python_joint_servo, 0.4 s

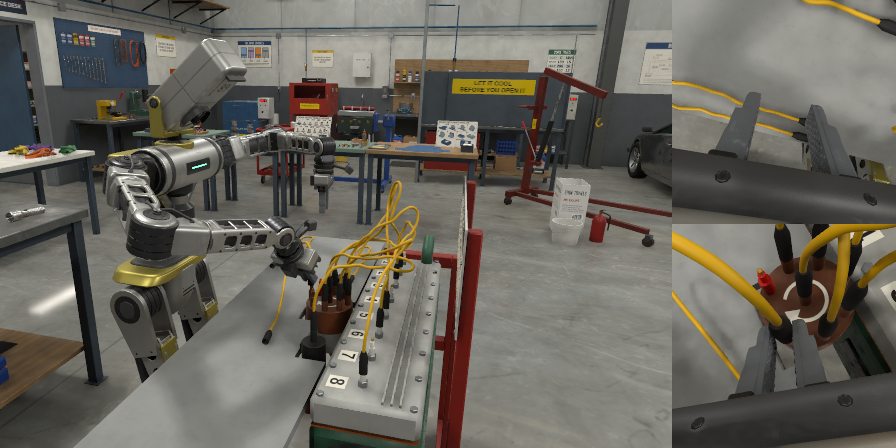R joints 76 46 -93 105 -88 42 157, 452 -53 116, 15 63 -76, 97 -23 0, 16. L joints 108 80 -105 116 94 -91 43, 363 358 197, 0 0 -100, 11 -99 0, 41. Torso joints 468. Base. Camera 829 -1159 610, -26 92 -28, 96 27 2
right.servo_j([1.326, 0.801, -1.617, 1.839, -1.531, 0.734, 2.732])
right.gripper.move(0.016)
left.servo_j([1.888, 1.395, -1.836, 2.033, 1.640, -1.590, 0.742])
left.gripper.move(0.041)
torso.move(0.468)
base.move(0.000, 0.000, 0.000)

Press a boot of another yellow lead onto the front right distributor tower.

right.servo_j([1.341, 0.772, -1.643, 1.825, -1.542, 0.715, 2.754])
right.gripper.move(0.000)
left.servo_j([1.886, 1.396, -1.837, 2.033, 1.640, -1.588, 0.742])
